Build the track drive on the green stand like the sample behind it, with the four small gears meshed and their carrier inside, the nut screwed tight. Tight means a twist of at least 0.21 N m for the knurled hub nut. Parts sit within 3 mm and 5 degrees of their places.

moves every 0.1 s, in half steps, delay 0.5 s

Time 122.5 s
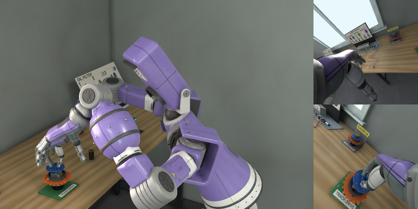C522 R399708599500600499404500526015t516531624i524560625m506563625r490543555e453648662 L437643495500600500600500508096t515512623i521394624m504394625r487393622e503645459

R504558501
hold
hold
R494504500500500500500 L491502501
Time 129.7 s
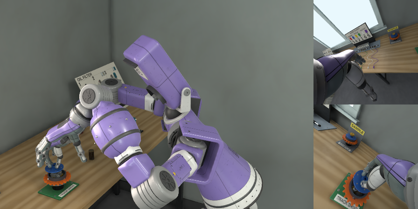C522 R398709598496600497408498539015t516532623i523560625m506563625r490543555e452649659 L437643495500600500600500508096t515512623i521394624m504394625r487393622e503644459

R500510500500490500500e503498508
R502510501500490500500e503502508
R502510501501490498500e503502508
R500510500501490498500
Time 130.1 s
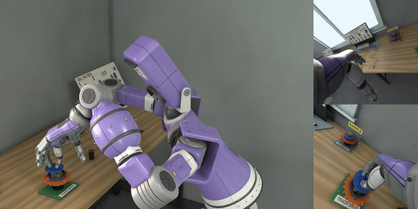C522 R398709598496600497409498541014t516532623i523560625m506563624r490543555e451649659 L437643495500600500600500508096t515512623i521394624m504394625r487393622e503644459

R500510500501490498500
R502510501500490500500
R502510501500490500500
R502510501500490500500
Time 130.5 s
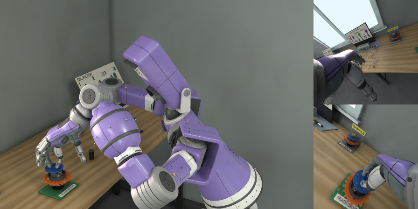C522 R398709598496600497406498535014t517533623i523560625m506563624r490543555e452648660 L437644495500600500600500508096t515512623i521394624m504394625r487393622e503645459

R500510500501490498500
R500510500501490498500
R499510502500490500500
R501510503500490500500
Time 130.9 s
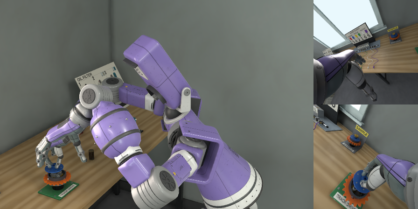C522 R398709598497600496404498528014t518533623i523560625m506563624r490543555e453648662 L437644495500600500600500508096t515512623i521394624m504394625r487393622e503644459

R501510503500490500500
R502510501501490498500
R500510500501490498500
R499510502501490498500
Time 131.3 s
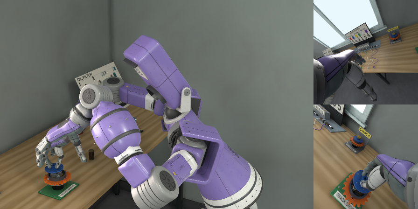C522 R398709598497600496402498521014t518533623i523560625m506563624r490543555e454648663 L437644495500600500600500508096t515512623i521394624m504394625r487393622e503644459

R501514503501496498500t498514496m500492498
R504518501501502498500
R504522501501506498500
R506526502501506498500
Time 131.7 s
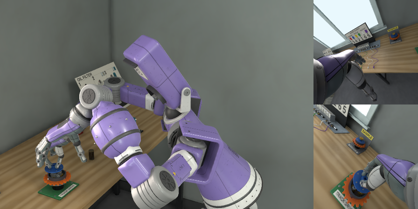C522 R398709598497600496401498515014t519533623i523561625m506563624r490543555e455649665 L437644495500600500600500508096t515512623i521394624m504394625r487393622e503644459

R505528504501506496500
R507532505501506496500
R507536505502506494500
R507540503502508494500
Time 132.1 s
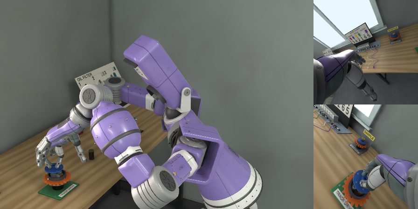C522 R398709598498600496401498512014t519533623i523561625m505563624r490543555e455649666 L437643495500600500600500508096t515512623i521394624m504394625r487393622e503644459

R509542505502508494500e495510492
R509546505502508494500e495510492 L496502500
R511550506502506494500
R511554506503506493500
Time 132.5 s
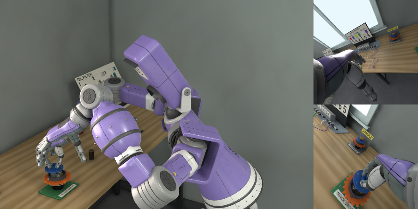C522 R398709598497600496401498516014t518533623i524561625m505563624r490543555e454649665 L437643494500600500600500508096t515512623i521394624m504394625r487393622e503644459

R511556506503508493500
R496502500500498500500
R496502500500498500500
hold
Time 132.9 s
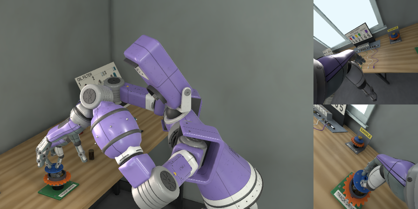C522 R398709598497600496402498520014t517534623i524561625m506564624r490543555e454648664 L437643494500600500600500508096t515512623i521394624m504394625r487393622e504644459

hold
hold
R500506500500496500500
R500506500500492500500
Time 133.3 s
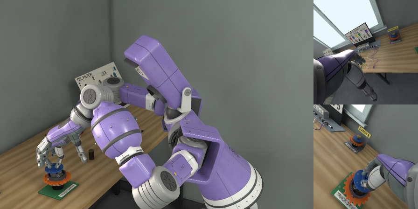C522 R398709598498600497403499522014t517534623i524562625m506565625r490543555e454648663 L437644494500600500600500508096t515512623i521394624m504394625r487393622e504644459

R500506500501490498500
R500508500501490498500
R500508500500490500500
R502508501498490499500
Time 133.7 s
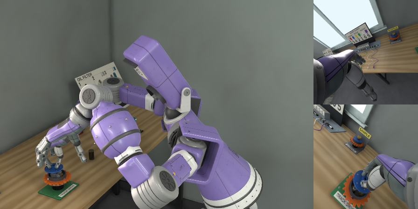C522 R398709598497600496403498522014t516533623i524560625m505564625r490543555e454648663 L437644495500600500600500508096t515512623i521394624m504394625r487393622e503644459

R500508500498490499500
R499510502500490500500
R500510500500490500500
R502510501501492498500
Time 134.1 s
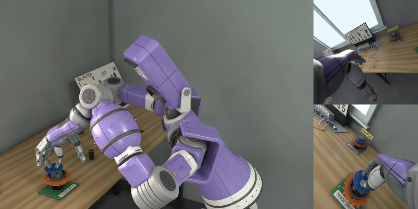C522 R397709598498600496401498516014t517533624i523560625m505563625r490543555e454649664 L437644495500600500600500508096t515512623i521394624m504394625r487393622e504644459

R499510502501498498500
R499510502500504500500
R502510501500508500500i499494498
R502510501500510500500e497494492
